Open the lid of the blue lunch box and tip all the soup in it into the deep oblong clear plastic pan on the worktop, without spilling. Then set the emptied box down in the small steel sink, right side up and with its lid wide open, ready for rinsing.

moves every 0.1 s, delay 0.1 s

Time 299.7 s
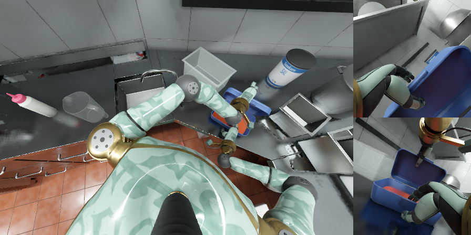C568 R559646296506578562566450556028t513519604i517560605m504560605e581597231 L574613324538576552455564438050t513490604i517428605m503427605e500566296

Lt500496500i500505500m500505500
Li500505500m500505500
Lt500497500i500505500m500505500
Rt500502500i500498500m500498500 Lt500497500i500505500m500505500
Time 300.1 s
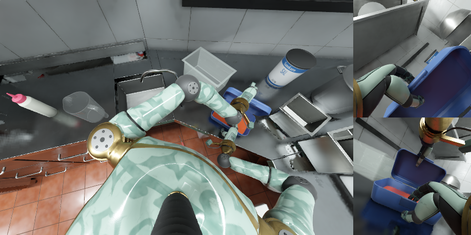C568 R559646296506578562566450556028t513519604i517560605m504560605e581597232 L574613324538576552455564439040t513486604i517434605m503433605e500566297

Rt500504500i500495500m500495500 Lt500496500i500505500m500505500
Rt500504500 Lt500496500i500505500m500505500
Rt500504500i500495500m500495500 Lt500496500i500505500m500505500
Rt500504500i500495500m500495500 Lt500496500i500505500m500505500
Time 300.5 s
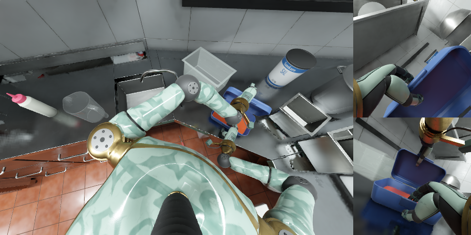C568 R559646296506578562566450556021t513522604i517556605m504556605e581597232 L574613324538576552455564438030t513482604i517441605m504439605e500566296

Ri500495500m500495500 Lt500496500i500505500m500505500
Rt500503500i500495500m500495500 Lt500496500i500505500m500505500
Rt500504500i500494500m500500499 Lt500496500i500505500m500505500
Ri500499499m500501499 Lt500496500i500505500m500505500
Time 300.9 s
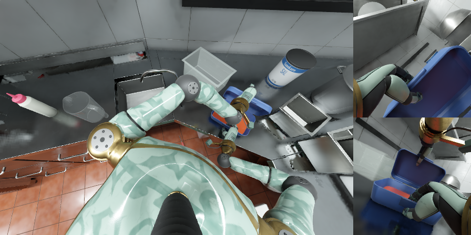C568 R559646296506578562566450556012t513526604i517551606m504551606e581597232 L574613324538576552455564438020t513478604i517447605m504445605e500566296

Rt499504500i500501499 Lt500496500i500505500m500505500
Rt499504500 Lt500495500i500506500m500505500
Rt500504500 Lt500495500i500506500m500505500
Rt500504500i500501500 Lt500495500i500506500m500505500
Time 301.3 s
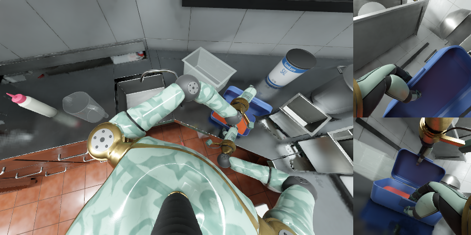C568 R559646296506578562566450556008t513530604i518550605m504552605e581597232 L574613324538576552455564438009t513473605i517453606m504451605e500565296

Rt500504500 Lt499500500i500501499m500506500
Rt500504500 Lt500494498i500507497m500501499
Rt500502499i500498500m500499500 Lt501485495i499513495m500502498
Rt501508496i500494498m500497499 L498500500t503477492i499516493m500503497
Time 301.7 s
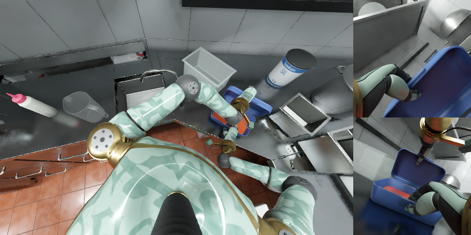C568 R559646296506578562566450556004t513535605i518551605m504552605e581597232 L574613325538576552455565439007t513474605i518453607m503456606e500565297

Rt502514493i500490496m500495498 Li499515493
Rt502516493i499490496m500495498 Lt502482493i497515493
R499499499i499491497 Li497515493
hold
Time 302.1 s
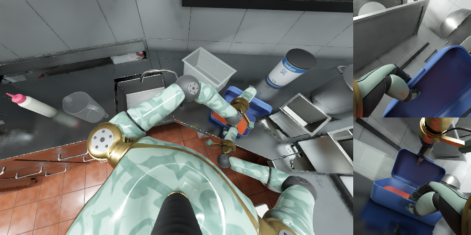C568 R558646296506578562566450556000t513537603i518548604m504550604e581597231 L574613325538576552455565439002t513470604i516455606m503456604e500566296

Rt502514494
hold
hold
hold
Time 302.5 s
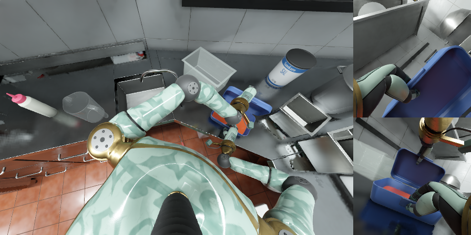C568 R558646296506578562566450556000t513537603i517548604m504550604e581597231 L574613325538576552455565439002t512470603i514456606m503457604e499566296

hold
hold
hold
hold
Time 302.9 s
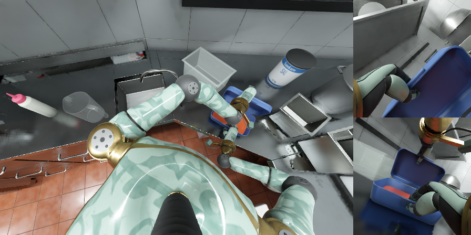C568 R558646296506578562566450556000t513537603i517548604m504550604e581597231 L574613325538576553455565439002t512470603i514456606m503457604e499566296

R499498499 L497497499t502482494i502515493m500501500
R499495499 L497495499
R499491500 L498491499
R499488500 L498488498i496513494
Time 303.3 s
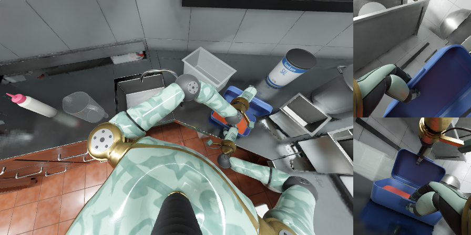C568 R558645296506578562566450556000t513537603i517548604m504550604e581597231 L574613325538576552455565439002t513471603i520456606m503457604e499565296

R498485499 L497485498
R499483499 L497482499
R499482500 L497482499
R499483500 L497483499
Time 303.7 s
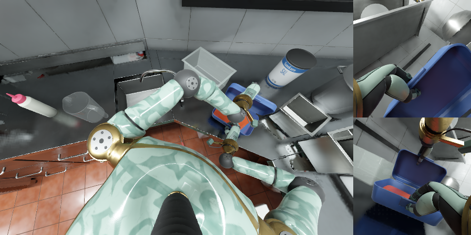C568 R558639296506578562566450556000t513537603i517548604m504549604e583594231 L574607324538576553455565438002t514471604i523457606m503457604e498561297

R499489499 L497489499i494513493
R499495499501500499500
Lt501482494i495514493
hold
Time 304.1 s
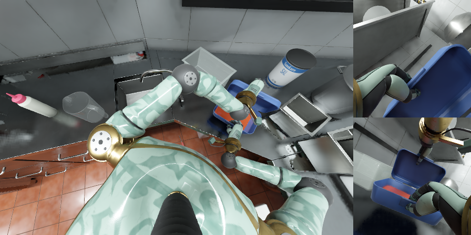C568 R559635296506578562566450556000t513537603i517548604m504550604e584591231 L574602325538576553455565439002t513471603i517456606m503457604e498557297

R498500500
Li494514493
Li493514492
hold
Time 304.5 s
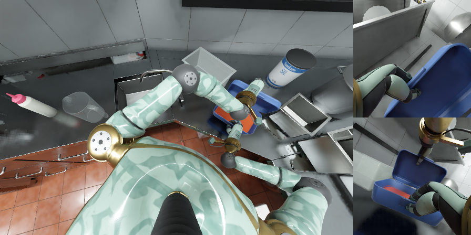C568 R558635296507578563566449556000t513537603i517548604m504549604e584592231 L574602325538576553455565438002t514471603i521456606m503457604e498557297

Li500513493
Lm501503498
hold
R499496499e501500497 L498496499
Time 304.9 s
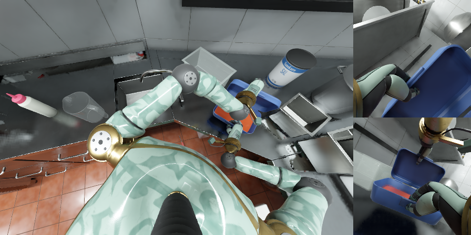C568 R558635296507578563566449556000t513537603i517548604m504550604e584592231 L574602324538576552455565439000t513468603i515456605m503455605e497557297

R498492499 L498491499
R498486500 L497485499t503486495i501515493m500504498
R497480501500501500500 L497479500
R496472504500502500500 L496472503500501500500
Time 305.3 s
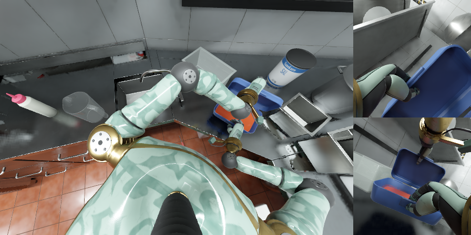C568 R558632296507578563566450556000t513537603i517548604m504550604e585591230 L574599324538576552455565439000t513468603i516456605m504455605e497555297

R494465507500502500500 L495466505500503500500
R492465514500504499500 L494465510500504499500
R489468521500505499500 L493468517500505499500
R487473528500506499500e485494530 L491473523500507499500
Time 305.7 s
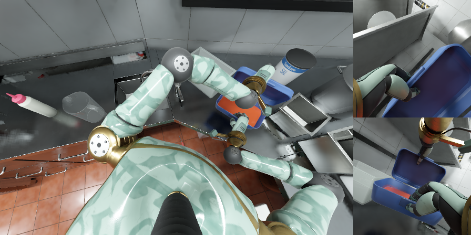C568 R557618300509578562568450553000t513537603i517548604m504550604e585585236 L573586328540576551453565440000t514468603i518456605m504455605e492547299

R486478532500507499500 L489478528500507499500
R485483535500507499500i500490496m500495498 L489483530500507499500
R486486536501507499500 L489486531500507498500
R488490537501506498500 L489489533500506497500
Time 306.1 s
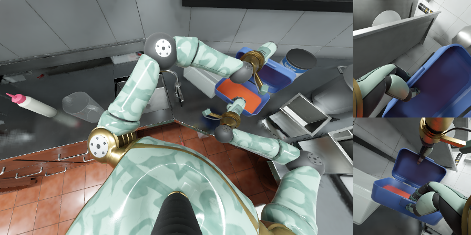C568 R552609313516578560573450547000t513537603i517548604m503549604e576582250 L570576339546575547448566445000t514468603i518456605m504455605e483543303

R489495537500505497500 L489493534500506496500
R491497537500505496500 L490497534500505496500
R493499536500504495500 L490499534500504496500
R495499534499503495500 L490498532499504495500
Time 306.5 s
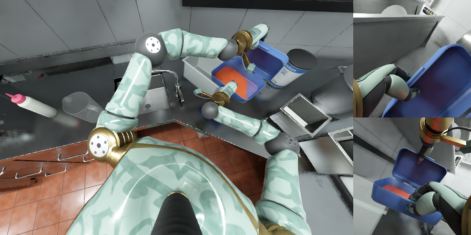C568 R547606330524578558575447540000t513537603i518548604m503549604e563580260 L567572354554573542447569450000t514468603i518456605m504455605e478547307

R496498531498503494500 L490498530497504494500
R500496521496501492500 L489496524496501491500
R504493510495498489500 L488493516495498489500
R507491501494496487500 L487493509494496488500
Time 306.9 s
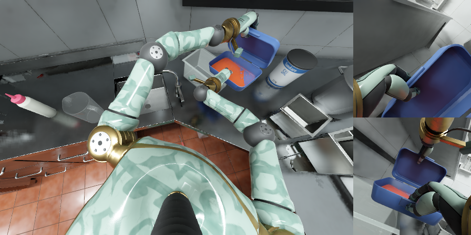C568 R546606343534578553571442540000t513537603i518548604m503549604e549578266 L564571368563568537452572450000t514468603i518457605m504455605e478554309

R508491496494494486500e505498499 L486493503494495487500
R508491495495494487500e506500499 L484494502494494487500
R506491496495495487500 L483494503494495487500
R505491498495495487500 L483495504494495488500
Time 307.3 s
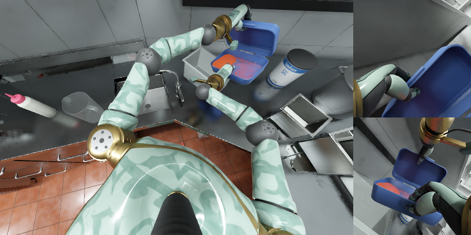C568 R549602344545575549556433550000t513537603i518548604m503549604e551576266 L558568373573559536470574440000t514468603i518457605m504455605e472561313

R504491498495496488500 L484497504495496488500
R503491498495496489500e500497501 L486497503495497489500t501486495e498522501
R503492498495496490500e500496500 L486498502495497489500e499522501
R503492498495497490500 L487499501495497489500e499518499
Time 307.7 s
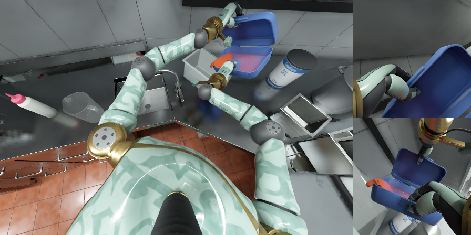C568 R551598344556569546539429559000t513537603i518548604m503549604e553573265 L552566376580548536487573433000t514468603i518457605m504455605e467569314

R503492498496497489500 L486499502495496490500e499514499
R501492498496497489500 L485499502496497490500
R500492498495497489500 L485500502496497489500
R499493499495497489500 L485502502495497489500
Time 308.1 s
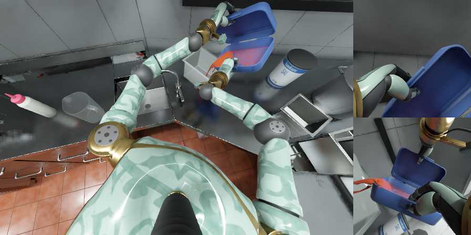C568 R552595344564563545525428565000t513537603i518547604m503549604e553570266 L546565378585537538503569427000t514468603i518456605m504455605e464576314

R500493499496497489500 L485503501495497489500
R500493499496497489500 L485503501496498489500
R500493499496497489500 L485503501496498489500
R499494499496497489500 L485504501496497489500e500512496
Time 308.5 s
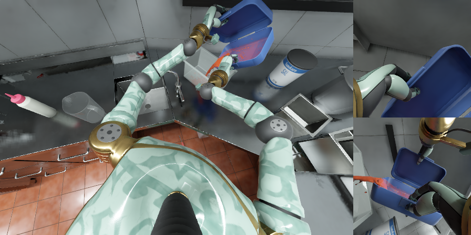C568 R552592345572554543510430571000t513537603i518547604m503549604e553568266 L540567381588525540517562423000t514468603i518456605m504455605e462584313

R498494500496497489500 L485505501496497489500e500510496
R497494500496497488500 L485506500496498488500e501512495
R497494499496497488500 L484508500496498487500e502515494
R497495499495496487500 L484509499496497487500e502516493
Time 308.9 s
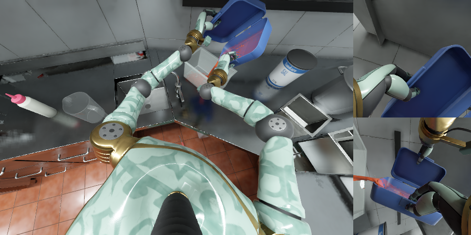C568 R552590346579544544494435576000t513537603i518547604m503549604e552566266 L534569383590512543531552420000t514468603i518456605m504455605e460590311

R496495500495496486500 L483510499495496486500e503516492
R496495500496497485500 L483511498496497485500e504516490
R495497500497497484500 L484513498497497484500e504514491
R495498499497496484500 L485515498497497484500e505512492
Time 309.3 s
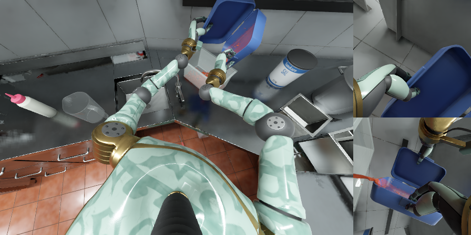C568 R550587348584530545477443579000t513537603i518547604m503549604e550565267 L526574384588496547545539419000t514468603i518456605m504455605e459597307

R495498499498496484500 L485515496498497484500e504509494
R495499499498496484500 L487515495498497484500e503506495
R494500498498497484500t501513494 L488515494498497484500e503503497
R495500497498497487500 L490513494499497486500e504501499
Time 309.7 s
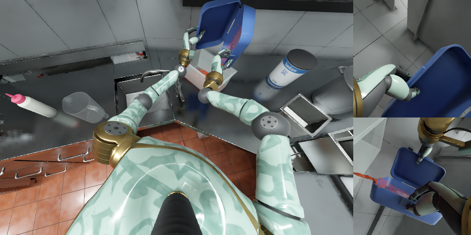C568 R548586349586510549460454579000t513537603i518547604m503549604e549565267 L520581384582477552556523421000t514468603i518456605m504455605e460602304

R497500497499497490500 L492510494500498489500e505500500
R499499498500499494500 L496505495500499493500
R499499498500500498500
R500499497
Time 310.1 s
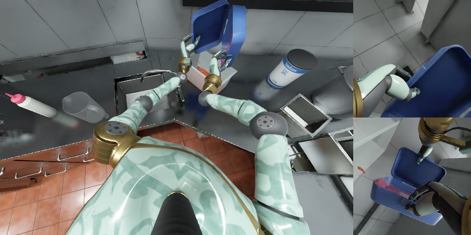C568 R546586349585497552451463579000t513537603i518547604m503549604e548565267 L516586383576465555562512423000t514468603i518456605m504455605e460604303

hold
hold
hold
Rm501494497
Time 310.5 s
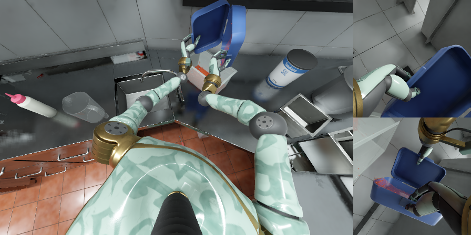C568 R546586349585497552451463579000t513537603i518547604m503549604e547565267 L517586383575465555562512423000t514468603i518456605m504455605e460604303

hold
hold
hold
hold
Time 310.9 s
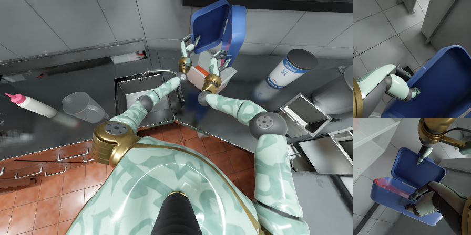C568 R546586349586498552451463579000t513537603i518547604m504549604e547565267 L517586383576465555562512423000t514468603i518456605m504455605e460604303

hold
hold
hold
hold
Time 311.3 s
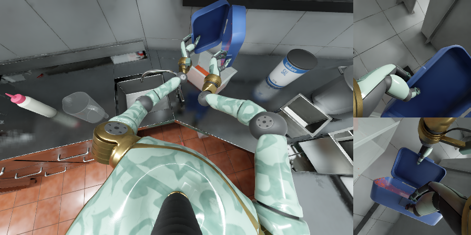C568 R546586349586498552451463579000t513537603i518547604m504549604e547565267 L517586383576465555562512423000t514468603i518456605m504455605e460604303

hold
hold
hold
hold
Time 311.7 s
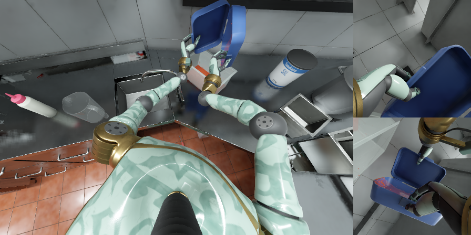C568 R546586349586498552451463579000t513537603i518547604m504549604e547565267 L517586383576465555562512423000t514468603i518456605m504455605e460604303

R503499496502501503500 L503494497502501503500
R505500496503502507500 L508488497503503507500t502487495i498516492e500487510
R508500495504504512500 L513482497505505512500e497480514
R509500494506505515500 L516478498506505516500e498477515
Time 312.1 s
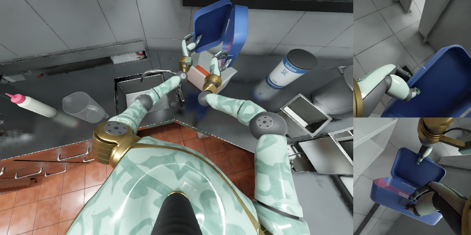C568 R547586349586501551454459579000t513537603i518547604m504549604e548566267 L519584383578468553560516422000t514468603i518456605m504455605e460602305

R508500494506505517500 L518477497506505517500
R508500494505505517500 L517477495505505517500
R507500494505504517500 L517478494505504517500
R505500494505503518500 L516480493505503518500
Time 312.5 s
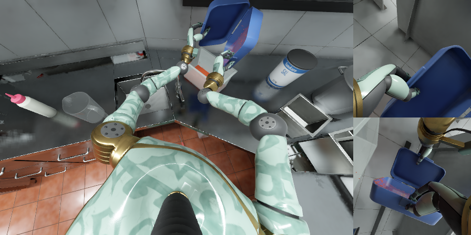C568 R551587347588519544473444578000t513537603i518547604m504549604e549566267 L526576383588485545547536420000t513468603i517456605m504455605e458593310

R504500494504502518500 L516481493504503518500
R503500495504502518500t502513495 L515481493504502518500
R503500496504501518500 L515483493504502518500
R501500496504501518500 L515484493504502518500
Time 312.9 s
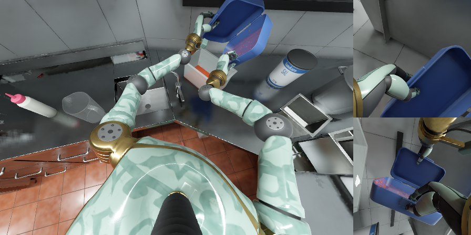C568 R552588346581540543493434575000t513537603i518547604m504549604e551566266 L534569382591507541532551421000t513468603i517456605m504455605e458584313

R500500495503501517500 L513485493503502518500
R497501493503500516500 L511487493502502518500
R495500491503499515500e509505497 L509489492500503518500e506482500
R493501488502498515500 L507491491498503518500
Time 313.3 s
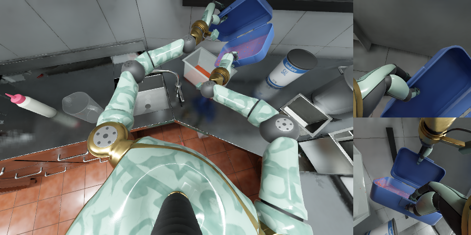C568 R551590345569558544511431572000t513536604i518547604m504549604e554565265 L540564381587530540514561422000t513468603i517456605m504455605e458570315

R493501486501498515500 L506493490497503518500e509450495
R492501486501497514500 L504495490496503518500
R492502485501497512500 L501496491495502518500
R492503485501498511500 L501499491495502517500
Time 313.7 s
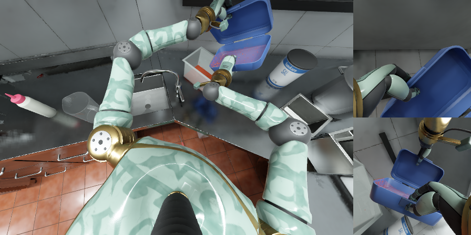C568 R547591340552571548524434571000t513536604i518547604m504549604e560566263 L543562378577554534494559419000t513468603i517456605m504455605e461553314

R492503486501497511500 L500500491495501515500e524471483
R493503487500497510500 L499499492496500512500e520484488
R493503488500497508500 L499502491496500511500
R491503486501497509500 L499506489494499513500
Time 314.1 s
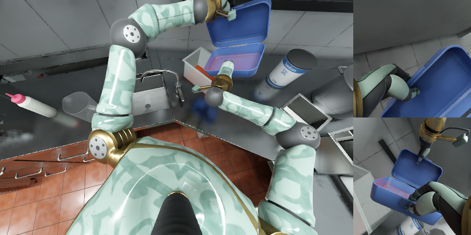C568 R543592335538578550532438572000t513536604i518547604m504549604e564566262 L543561376563572529481551416000t513468603i517457605m504456604e468540307

R490505483501496511500e512510493 L499508487493499516500
R489506480501495513500e512512492 L498510485492499517500
R489507478501494513500e512512491 L496511484492498517500
R488509477501492513500 L492512483493495517500
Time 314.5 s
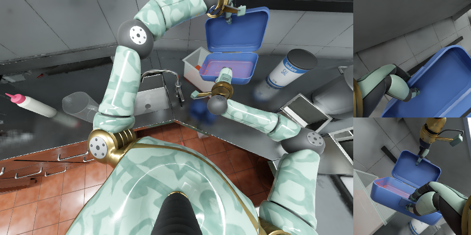C568 R539595329521582553537443574000t513536604i518547604m504549604e569570258 L543565373545587521472536411000t513468603i517457605m504456604e473540306

R487511476502491512500 L488514481494493516500
R487512476503489511500 L482513479495491514500
R486514475504486510500 L476512477497488513500
R487516475504484509500 L471511476498485511500
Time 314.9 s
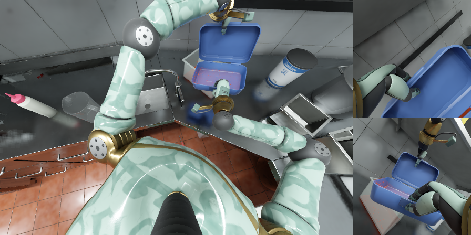C568 R532599320498583556536448577000t513536604i518547604m504549604e575575253 L537570366522596516475521406000t513468603i517457605m504456604e475537303

R488516477505484507500 L468509475499484508500
R489516478506483506500e514519472 L466508475500484506500
R489516480506483505500 L466508474501483506500t501487496i499515493m500505498
R492512486504488503500 L476506481500488504500
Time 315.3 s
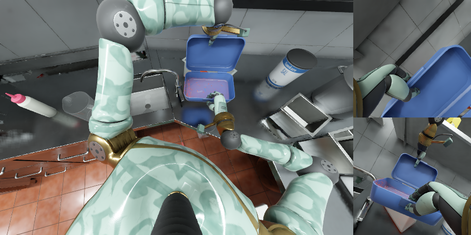C568 R526606310475577559523446581000t513536604i518547604m504549604e583582242 L523575357506598519495519402000t513468603i517457605m504455605e470528298

R496506493 L490502491499495502500
R499502499
hold
hold
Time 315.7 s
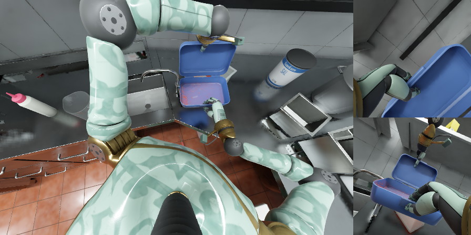C568 R524609307466574558516444581000t513536604i518547604m504549604e585585238 L517576353500598520505520402000t514468604i520456605m504455605e469525296

hold
L498499497i496516492m500505497
hold
hold
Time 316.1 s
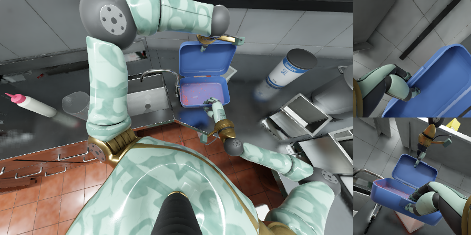C568 R524609307466574558516444581000t513536604i518547604m504549604e585585237 L517576352500598519505519402000t514468604i520456605m504455605e469525295

hold
hold
Rt503514494
hold
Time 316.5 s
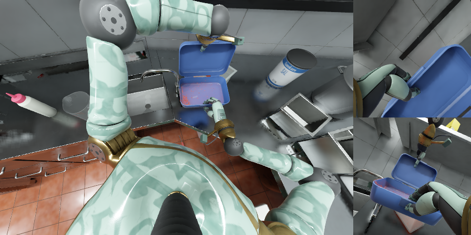C568 R524609307466574558516444581000t513536604i518547604m504549604e585585238 L517576353500598519505519402000t514468604i518456605m503455605e469525295

hold
hold
hold
hold
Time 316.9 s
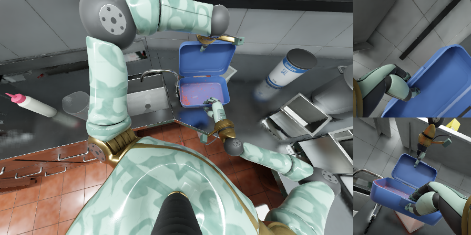C568 R524609307466574558516444581000t513536604i518547604m504549604e585585238 L517576353500598519505519402000t514468604i518456605m503455605e469525295

hold
hold
hold
hold
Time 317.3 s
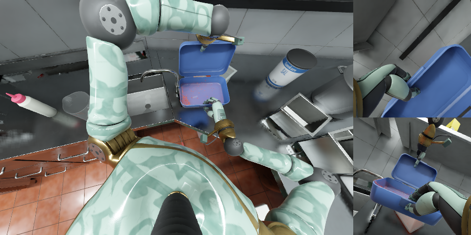C568 R524609307466574558516444581000t513536604i518547604m504549604e585585238 L517576353500598519505519402000t514468604i518456605m503455605e469525295

hold
hold
hold
hold
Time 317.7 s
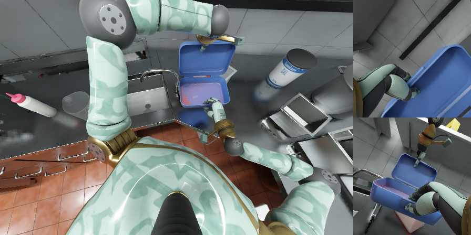C568 R524609307466574558516444581000t513536604i518547604m504549604e585585238 L517576353500598519505519402000t514468604i518456605m503455605e469525295

hold
hold
Ri499492497
R498501498500499500500t501506498i500496499m500497499 L498501497
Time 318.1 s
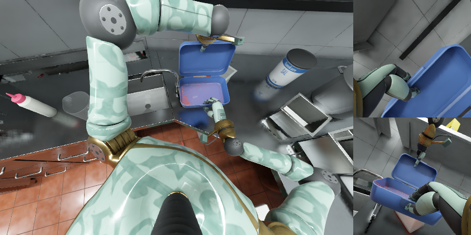C568 R524609307466574558516444581000t513536604i518547604m504549604e585585238 L517576353500598519505519402000t514468604i518456605m503455605e469525295

R497502497t500499500i501500500m500501500 L497502496
R496502498t500498500i500501500m500502500 L495502497499499500500
R495502499t500498500i500503500m500503500 L493503498
R494503499499499500500t500498500i500504500m500504500 L491504498499499500500
